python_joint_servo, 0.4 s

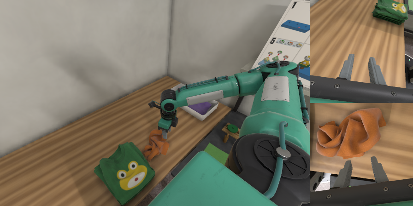R joints 86 82 -109 123 76 -71 23, 413 -419 856, -1 -1 -100, 35 -94 0, 40. L joints 93 79 -116 103 147 -50 -90, 514 345 941, 14 -81 -57, -98 -18 1, 30. Torso joints 643. Base. Head -43 40. Camera 116 -58 1443, 56 -52 -65, -68 -73 0
right.servo_j([1.494, 1.423, -1.902, 2.140, 1.334, -1.246, 0.402])
right.gripper.move(0.040)
left.servo_j([1.630, 1.383, -2.017, 1.805, 2.572, -0.865, -1.568])
left.gripper.move(0.030)
torso.move(0.643)
base.move(0.000, 0.000, 0.000)
head.move(-0.751, 0.701)

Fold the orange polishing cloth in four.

right.servo_j([1.500, 1.389, -1.983, 2.210, 1.258, -1.206, 0.478])
left.servo_j([1.631, 1.384, -2.017, 1.806, 2.571, -0.866, -1.566])
